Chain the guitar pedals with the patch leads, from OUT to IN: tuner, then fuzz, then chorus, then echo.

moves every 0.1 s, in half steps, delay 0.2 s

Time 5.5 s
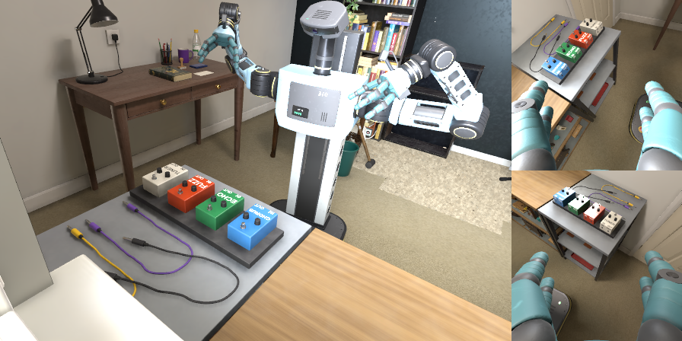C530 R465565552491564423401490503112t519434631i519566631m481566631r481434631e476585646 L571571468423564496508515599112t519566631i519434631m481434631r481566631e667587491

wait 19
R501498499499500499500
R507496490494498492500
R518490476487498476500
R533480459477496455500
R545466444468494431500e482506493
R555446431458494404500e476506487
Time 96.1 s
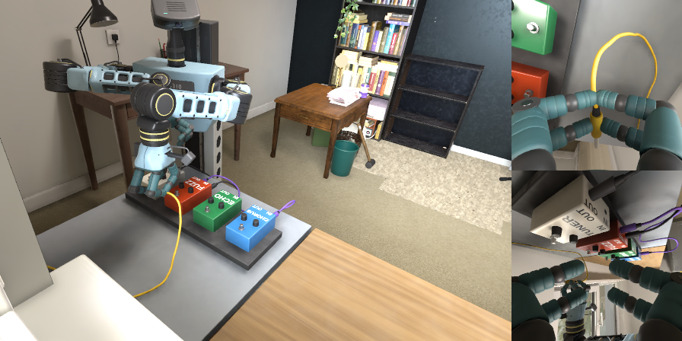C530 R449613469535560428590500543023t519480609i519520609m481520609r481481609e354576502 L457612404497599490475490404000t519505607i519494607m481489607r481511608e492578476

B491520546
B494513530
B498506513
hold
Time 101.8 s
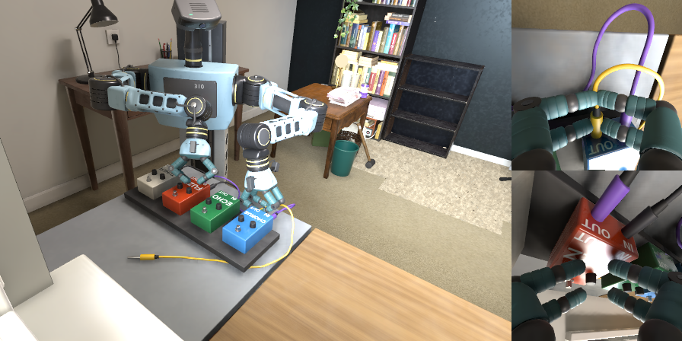C530 R459629441499585447600500499021t519481610i519519610m481520609r481481609e386582493 L509640429519596479579472445000t519505607i519495607m481489607r481511608e545593502

Rt500496502
Ri500503501
Ri500503501
Rt499498501
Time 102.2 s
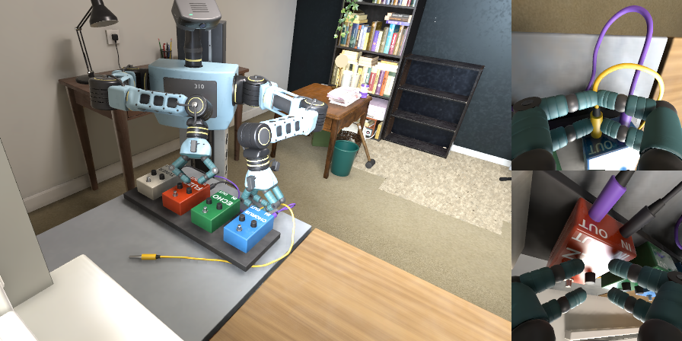C530 R459629441499584446600500499024t519480611i519520611m481520609r481481609e386582493 L510640430519596479579472445000t519505607i519495607m481489607r481511608e545593502

hold
Rt499498500i500502500
Rt500499500
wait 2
Rt500500501
Rt500500501i500501501
Rt500501500
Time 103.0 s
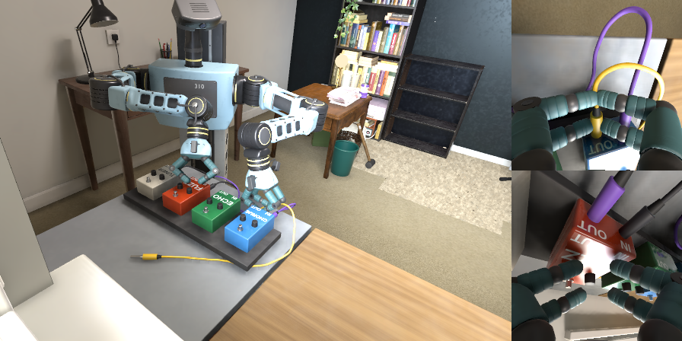C530 R459629441500584446600500499025t518480609i519521609m481520609r481481609e386582492 L510640430519596479579472445000t519505607i519495607m481489607r481511608e546593503

hold
Ri500500501
Ri500500501
hold
hold
Ri500500501
hold
hold
Ri500500501
hold
hold
Ri500500501
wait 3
Rt501500500
hold
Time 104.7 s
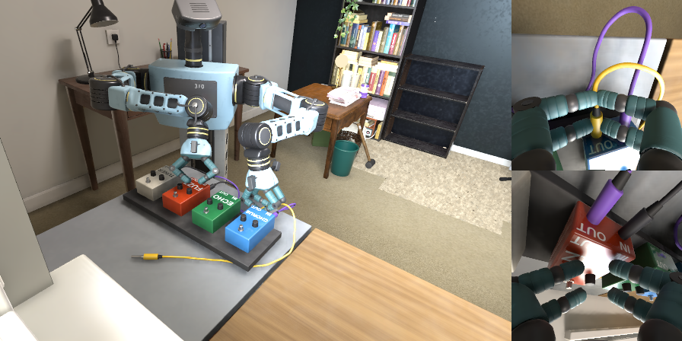C530 R459629441500584446600500499022t519481609i519519609m481520609r481481609e386582492 L510640430519596479579472445000t519505607i519495607m481489607r481511608e546593503

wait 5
R498476503t499500501 Lt500489490i500516485m500518484r500481483
R498448503 L500498500t500496495i500508492m500512491r500488490
R499414502 Lt500508500i500494500m500499499r500500498
R499400502 L498494503t500514502i500486503m500492502r500508501
